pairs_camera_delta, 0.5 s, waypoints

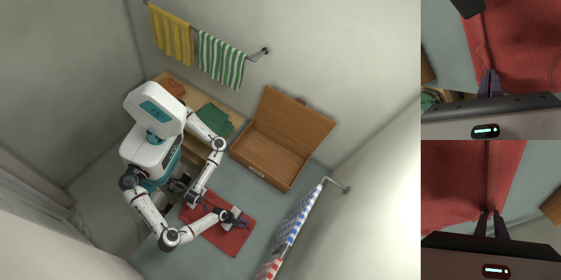R 203 482 1439, 61 42 67, 56 -83 1, 17. L -46 342 1504, 18 22 96, -57 81 -8, 4. Base. Camera 2303, 5 -51 -86

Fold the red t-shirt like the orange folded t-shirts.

R: position x=+0 y=+1 z=-1 rotation rx=-0.8 ry=-0.6 rz=+0.3 grip=+7 | L: position x=-1 y=+0 z=+0 rotation rx=-0.7 ry=-0.3 rz=-0.1 grip=+20 | base forward=+0 left=+0 turn_left=+0.0
